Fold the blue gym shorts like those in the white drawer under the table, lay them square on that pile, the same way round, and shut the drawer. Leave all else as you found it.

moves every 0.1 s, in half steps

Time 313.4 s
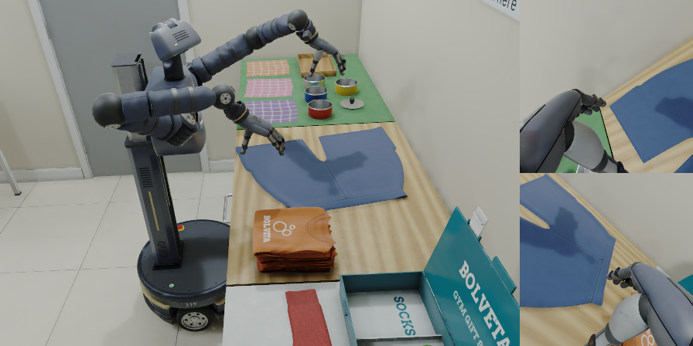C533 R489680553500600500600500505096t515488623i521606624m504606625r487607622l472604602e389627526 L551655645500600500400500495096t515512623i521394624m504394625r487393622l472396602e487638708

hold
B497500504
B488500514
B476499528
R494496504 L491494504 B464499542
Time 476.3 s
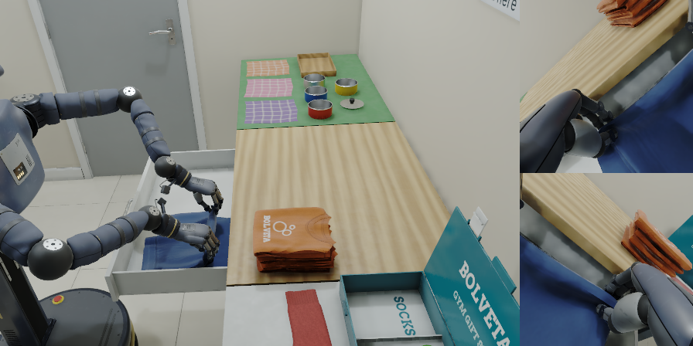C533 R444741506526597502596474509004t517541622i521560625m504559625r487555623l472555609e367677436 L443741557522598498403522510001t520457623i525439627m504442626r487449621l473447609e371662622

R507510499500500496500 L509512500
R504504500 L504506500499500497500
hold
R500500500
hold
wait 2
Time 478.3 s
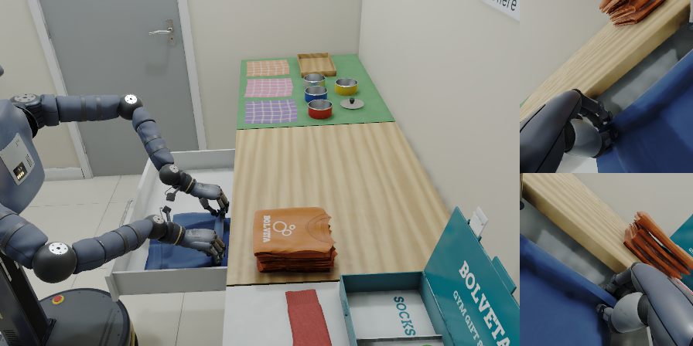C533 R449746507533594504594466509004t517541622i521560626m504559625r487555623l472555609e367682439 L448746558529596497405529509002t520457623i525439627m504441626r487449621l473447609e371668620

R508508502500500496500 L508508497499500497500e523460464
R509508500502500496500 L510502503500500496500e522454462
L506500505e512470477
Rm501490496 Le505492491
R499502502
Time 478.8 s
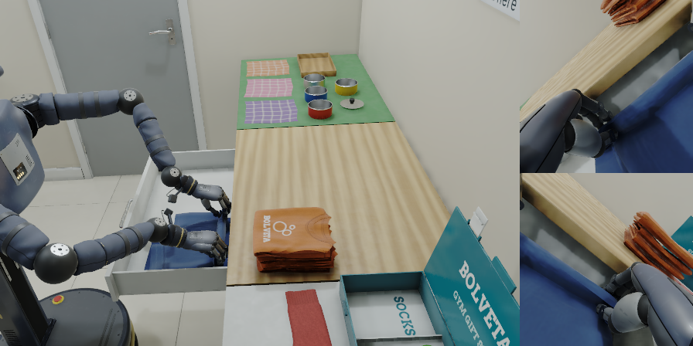C533 R451747507536593504593464509004t517541622i521560626m504559625r487555623l472555609e367684440 L450747558531595497405531509002t520457623i525439627m504441626r487449622l473447609e375660614

hold
L502500501
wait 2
Li495522491
Rt501520492i499485495m500492497r501499499l500502500 Lt498480491i495517494m500509496r500498500l500498500
Rt499506499i500492498m500496499r501502499l500504500 Lt496495498i496509497m500504498r500495500l499495500
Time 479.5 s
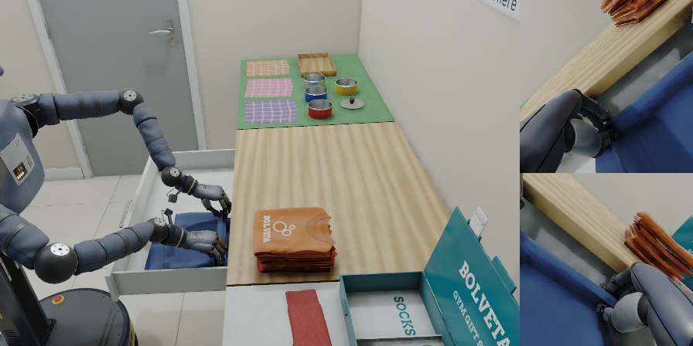C533 R451747507536593504593464509004t517541622i521561626m504559625r487555623l472555609e367684440 L450747558531595497405531509002t520457623i523439627m504441626r487448622l473446609e375660614

Rt498495502i500497500m500499500r501504499l500506500 Lt496507502i498504499m500500499r500493500l500494500
Rt498494501r500503499 Lt496508502i499503499l500495500
Rt498495501i500497499 Lt496507501i499503498l500497500
Rt499495500i500500498m500502499r500503500l500503500 Lt497506500i499500498m500498499r500497500l500496500
Rt499494500i500503499m500505500r500504500l500504500 L497500501t498507499i500497499m500496499r500495500l500495500
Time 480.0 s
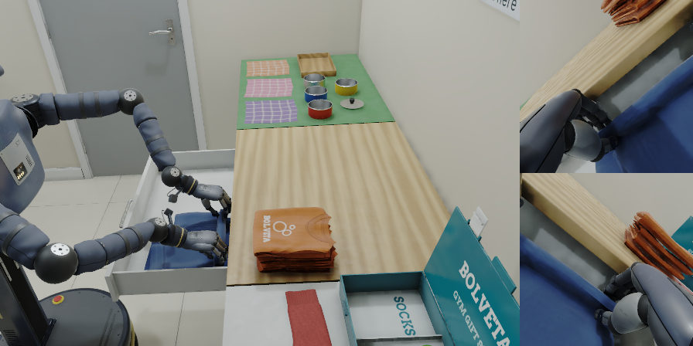C533 R451747507536593504593464509011t515533625i521559625m504559625r488560621l472562609e367684441 L450747558531595497405531509011t515467625i521441625m504441625r487441621l472439609e375660614

R497500501i500504499m500504500 Li500496500r500496500e505490489
Rt500498500 Lt501501500m500496500
Rt500498500i500504500m500503500r500504500l500504500 Lt501501500i500496500m500494500r500496500l500496500
Ri500503501 Lm500493501r500497500
R498498499t500498500i500503501m500503500r500504500l500504500 L500498500t501502500i500497500m500491501r500497500l500497500e503488490
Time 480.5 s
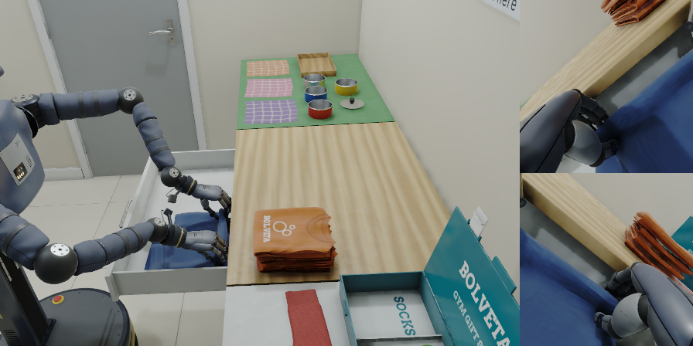C533 R450747507536593504593464509022t515529624i521565625m504565625r488565621l472568609e367684440 L450747558531595497405531509021t515472624i521435625m504437624r487434622l472432609e375658613

R498494499 L500492500e504486493
R498490499 L501486498m499493501l500499500e500498504
R496484500 L500482500e494496515
R496476500 L498474499m499495501e494490517
R493472501 L496470500m500496501e494492520
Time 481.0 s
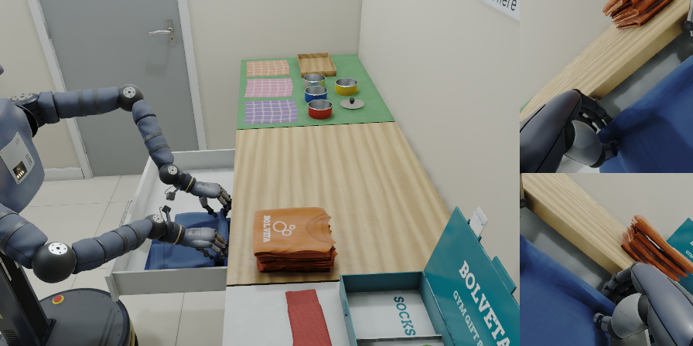C533 R450743507536593504593464509024t515527624i521567626m504567625r488568621l472570609e367681439 L449744558531595497405531509026t515473624i521433625m504431625r487433622l472431609e375656614

R491470500e503484486 L491468500e492494525
R487464500e502476487 L486464497m500501500e491486522
R482460500e501484494 L482460500501500503500m500504499e493474519
R471462499499500506500e498476481 L470462501501500507500e494464517
R465460498499500511500e499466479 L467460499499500511500m500503500
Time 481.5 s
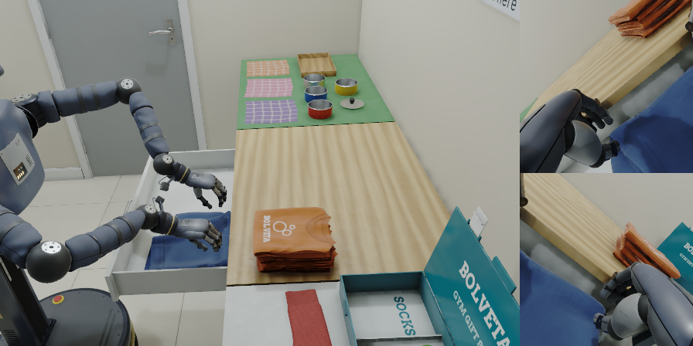C533 R445734507534594504594466509024t515527624i521567626m504567625r488568621l472570609e366676435 L444734558529596497405529509026t515473624i521433625m504432625r487433622l472431609e373651620

R464466500 L465466498
R469476500 L469474500
R479486501 L479486501
hold
hold
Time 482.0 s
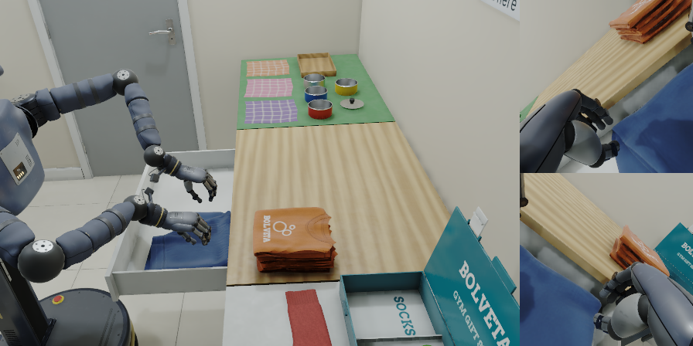C533 R438728507532595504594468509024t515527624i521567626m504567625r488568621l472570609e365673431 L438728558526597497404526509025t515473624i521433625m504433625r487433622l472431609e371645623

hold
R493492496500498504500 L489492503500500504500e494500512
R483480489498496508500 L476480508499502506500e484502530
R471468483497492510500 L462468512498506508500
R463460476496492512500 L452460518498506513500
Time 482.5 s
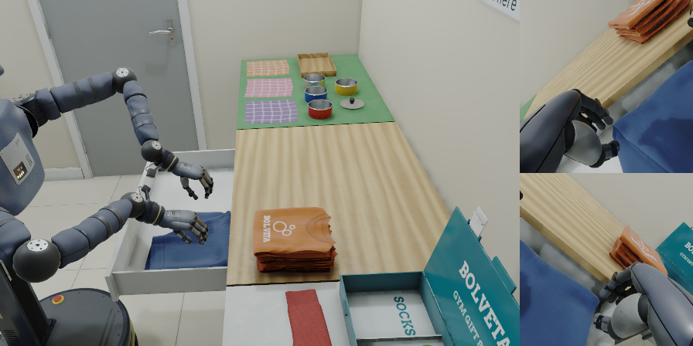C533 R435725505527596503596473512024t515527624i521567626m504567625r488568621l472570609e364669428 L433725559522598496403522511025t515473624i521433625m504433625r487433622l472431609e368644629

R458452472496490516500 L444452521499508515500
R455448470495490518500 L437450522498508517500
R452446471495490518500 L436448523496508516500e451468551
R452446471495488518500e474452464 L436446523495508518500e448478552
R452446471495488518500e470452467 L436446523497510519500e449470543
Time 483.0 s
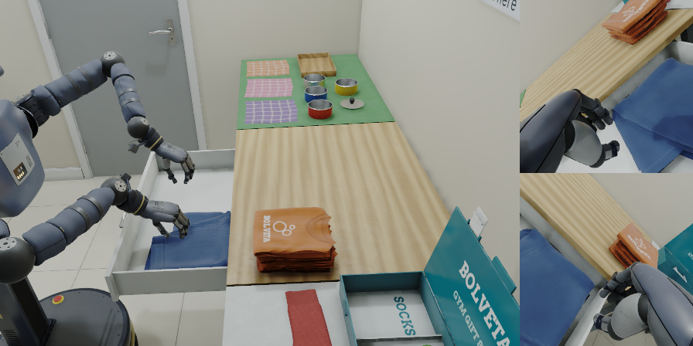C533 R421711497511599501597489522024t515527624i521567626m504567625r488568621l472570609e357657417 L416711566507599492402508518025t515473624i521433625m504433625r487433622l472431609e356634642

R453446469495490518500e471458469 L437446522498510517500e448464536
R451448468495490518500 L437448522498508517500
R453448469495488518500 L437448522498508517500
R452446471495488518500 L436448523497508519500
R454448472495490518500 L438448524497508519500
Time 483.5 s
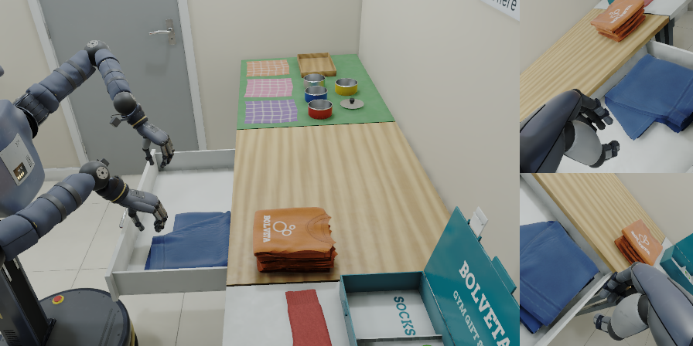C533 R407696488495600498594505533024t515527624i521567626m504567625r488568621l472570609e349648410 L398696572490599490404493526025t515473624i521433625m504433625r487433622l472431609e341627652

R457452474494492515500 L443452523498508517500
R461458475495492513500 L451458517499508515500
R470468480496492512500 L461468514499506511500
R480478485497494510500 L472476510498504508500e477498510
R490488493 L487486504
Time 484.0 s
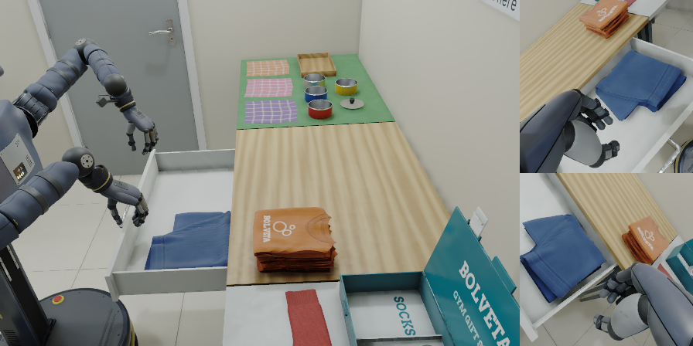C533 R397686482484598493590517539024t515527624i521567626m504567625r488568621l472570609e343644406 L385686576479597489407483532025t515473624i521433625m504433625r487433622l472431609e330627658

hold
L500502500
hold
B499500500
B491500500
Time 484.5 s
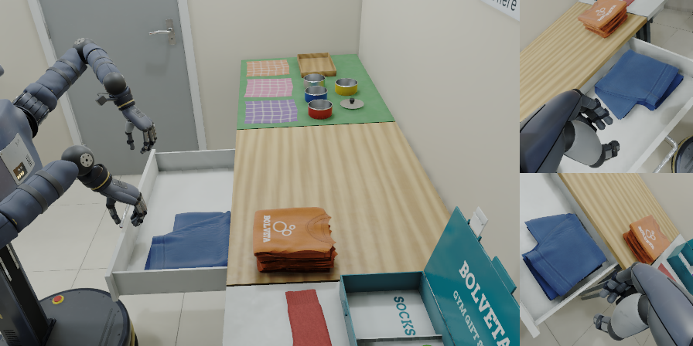C533 R397686482483598493590518539024t515527624i521567626m504567625r488568621l472570609e343644406 L384686576478597489407482532025t515473624i521433625m504433625r487433622l472431609e329627658

B477500500
B462500499
B451500498
B446500498
B449500498
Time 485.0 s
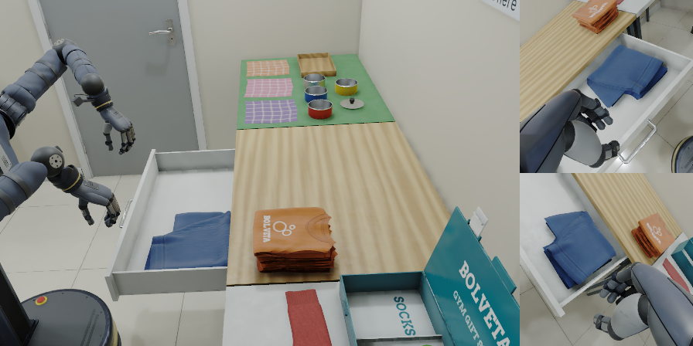C533 R376685482483598493590518539024t515527624i521567626m504567625r488568621l472570609e323644406 L363685576478597489407483531025t515473624i521433625m504433625r487433622l472431609e308627658

B458500498
B471500499
B487500499
hold
hold
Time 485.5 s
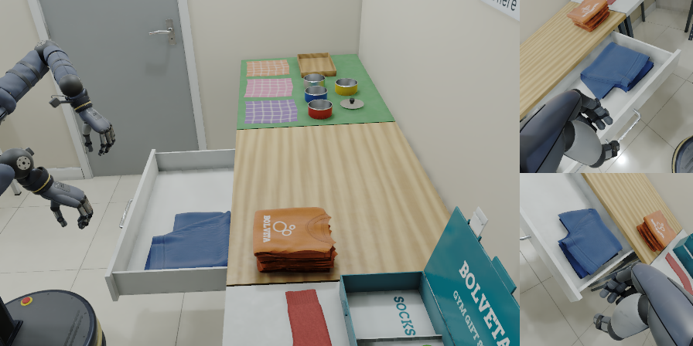C533 R362685481484598493591518539024t515527624i521567626m504567625r488568621l472570609e308644405 L350685575478597489407483532025t515473624i521433625m504433625r487433622l472431609e296627658

hold
L497498501
hold
hold
hold
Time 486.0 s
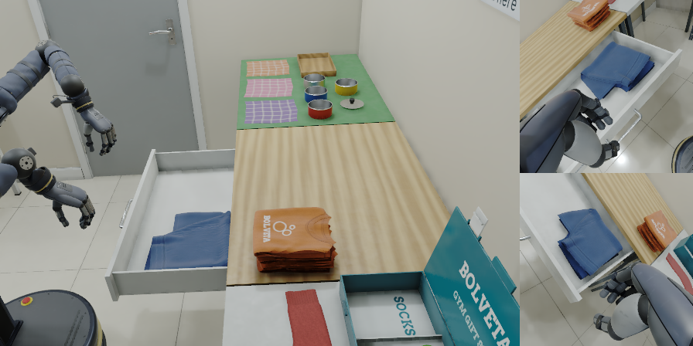C533 R363685482484598493590518539024t515527624i521567626m504567625r488568621l472570609e309644406 L350685576478597489407483532025t515473624i521433625m504433625r487433622l472431609e295627658

hold
R500508500e500508500 L500508500e500508500
R498522499e500524500 L497524501e500524500
R500538500e500538500 L500540500e500538500
R500550500e500546500 L500548500e502546501
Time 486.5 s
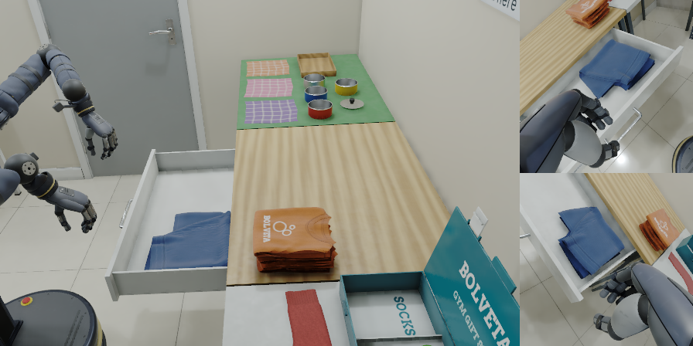C533 R363691482483598493590518539024t515527624i521567626m504567625r488568621l472570609e309649406 L350691576478597489407483532025t515473624i521433625m504433625r487433622l472431609e295631658

R500550500e500544500 L500548500e502544501
R500540500e500538500 L500540500e500538500
R500536500e500538500 L500536500e500538500
R500532500e500536500 L500532500e498536499
R500520500e500528500 L500522500e498528499
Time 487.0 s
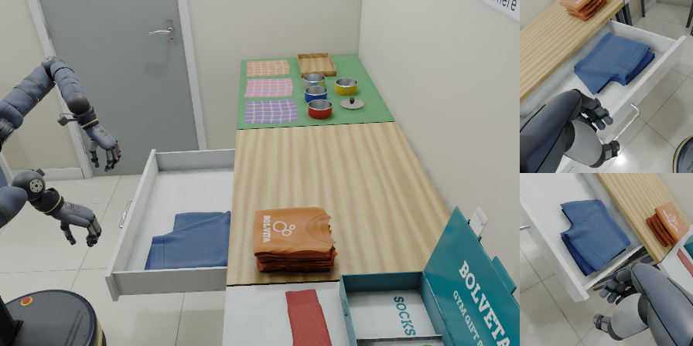C533 R363702482483598493590518539024t515527624i521567626m504567625r488568621l472570609e309660406 L350702576478597489407482532025t515473624i521433625m504433625r487433622l472431609e296643658

R500506500 Le498514499
hold
hold
hold
hold
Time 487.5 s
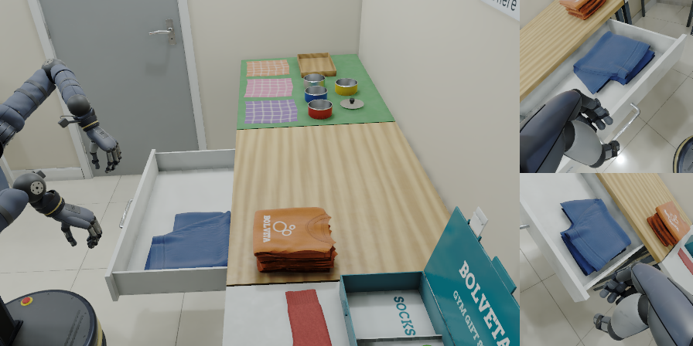C533 R363703482483598493590518539024t515527624i521567626m504567625r488568621l472570609e309662406 L350703576478597489407482532025t515473624i521433625m504433625r487433622l472431609e295644658

L496522500501498498500t500498500m500501500r500502500l500502500
L490546497500494496500t501491498i500504499m501503499r500505500l500505500
L484570496499492493500t500496500i500503500m500505500l500505500
L484586496500492491500t499497501m500505500r500505500l500505500e512542506
L485592494503490490500i500502501m500504500r500505500l500505500e522550505
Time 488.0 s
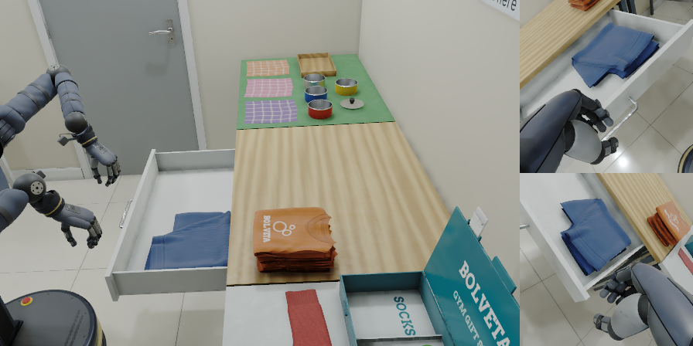C533 R363703482483598493590518539024t515527624i521567626m504567625r488568621l472570609e309662406 L347720575484598488404488526016t515468624i521436625m504438625r487439622l472437609e297650659

L487592495503490490500t500497500i500503500m500505500r500505500l500505500e523560503
L491592495501490489500t500495500i500504500m500505500r500505500l500505500
L493592496501490489500t500494500i500505500m500505500r500505500l500505500
L494592495502490487500t500495500m500505500r500505500l500506500e531566489
Re500498500 L496590495504490488500t500495500i500505500m500505500r500504500e526574489
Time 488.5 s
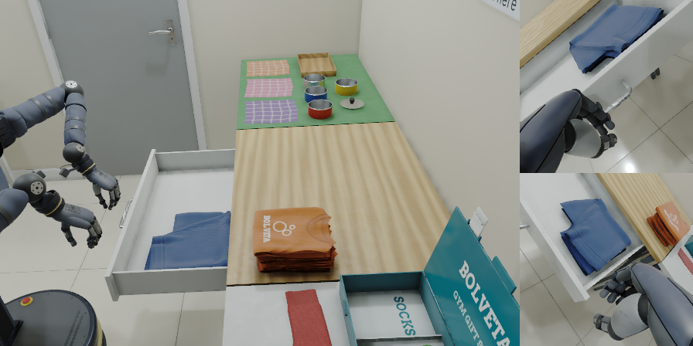C533 R363703482483598493590518539024t515527624i521567626m504567625r488568621l472570609e309662406 L345745574495599489401496516002t515461625i521442625m504446625r487447622l472446609e305667658

L499572497502492492500t500495500i500505500m500505500e521558486
L498550499501494494500i500505500m500503500e514534489
L500524500i500504500m500501500e507516495
Lt501489496i500505498m500503498
Lt502480492i499510496m501505497
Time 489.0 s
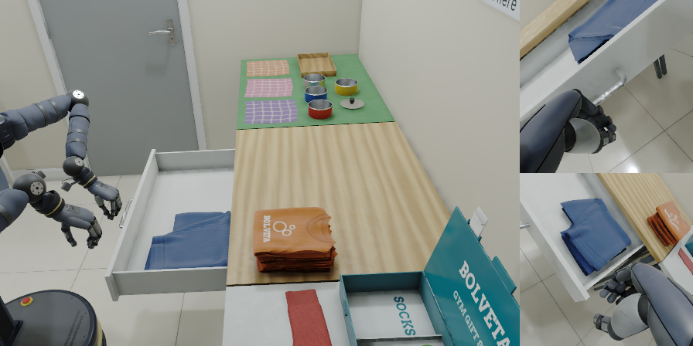C533 R363703482483598493590518539024t515527624i521567626m504567625r488568621l472570609e309662406 L345755574499599490401500513000t515456624i521447626m504450625r487449622l472447609e308676656

Lt502477490i499511495m501506497
Lt502486494i499508496m500504498
L509500500500498500500t501496498i500503499m500501500
L521500499499498497500t500499499i500502499
L527500500t500499499
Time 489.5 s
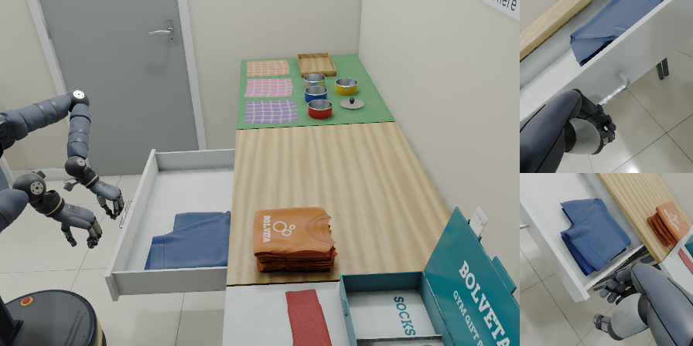C533 R363703482483598493590518539024t515527624i521567626m504567625r488568621l472570609e309662406 L348755574500599489401501512000t515456624i521446625m504450625r487449622l472447609e309675655

L529500501501500498500
L531498500500500496500
L534498499
L546500501500500496500m499497501r500498501
L555502501501500494500
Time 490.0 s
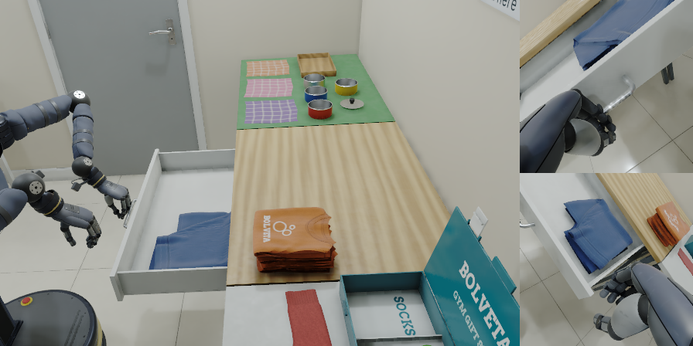C533 R363703482484598493590518539024t515527624i521567626m504567625r488568621l472570609e309662406 L357754573503599489401504511000t515458624i521447625m504454624r488452621l472447609e311675654

R503502499 L562502502501500494500
L568502503501500494500
L574500504499500493500e523492482
R504502502 L578500506499498493500
L580500505501498494500
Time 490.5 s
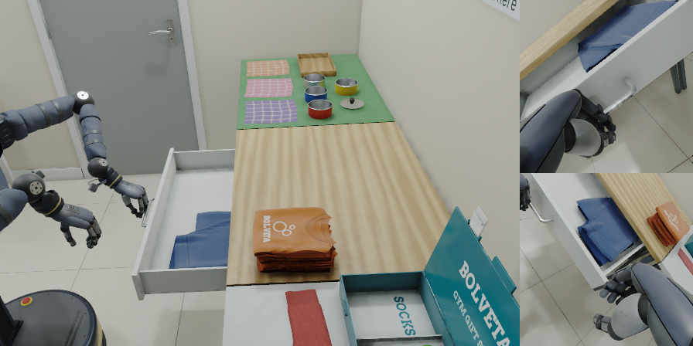C533 R363703482484598493590518539024t515527624i521567626m504567625r488568621l472570609e309662406 L374754573509599489401510510000t515458624i521447625m504455623r488452621l472447609e316674650

L580502505502500492500i500502500
L580502505500500491500m499495502
L580502505500498491500t500496498
L580500505500498491500
L580500505499500493500
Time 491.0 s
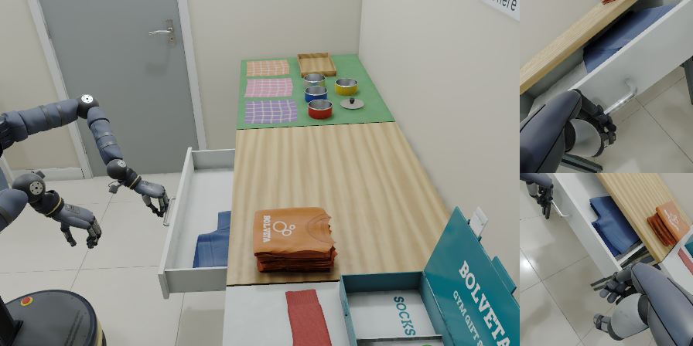C533 R363703482484598493590518539024t515527624i521567626m504567625r488568621l472570609e309662406 L393754574517598490402518510000t515458624i521447626m504455623r488452621l472447609e322676644

L580500505499500493500t500496499e526500471
L580500505500498491500e528500467
L580500505502498492500
L580500505502498492500
L580500505500498491500
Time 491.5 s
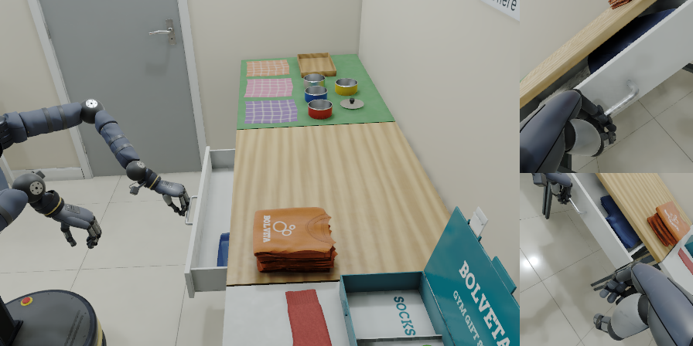C533 R363703482484598493590518539024t515527624i521567626m504567625r488568621l472570609e309662406 L413755574524597490403524509000t515458624i521447626m504455623r488452620l472447609e329677635

L578500506500500491500
L576500505500500491500
L572500505501498494500
L565498504501498494500
L560498506501500494500
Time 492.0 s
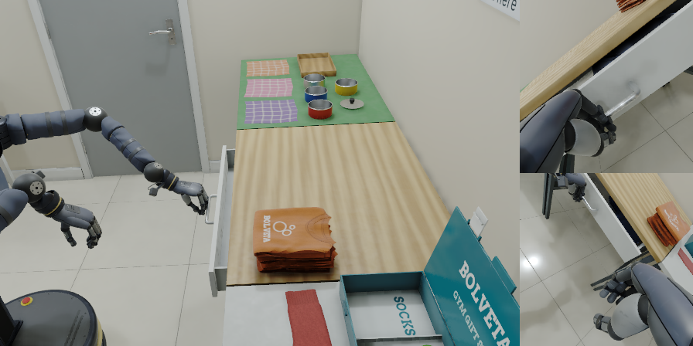C533 R363703482484598493590518539024t515527624i521567626m504567625r488568621l472570609e309662406 L431755574530595490405530508000t515458624i521447626m504455623r488453620l472447609e335680625

L552498504500500496500
L545498505500500496500
L536500505
L529500504
hold
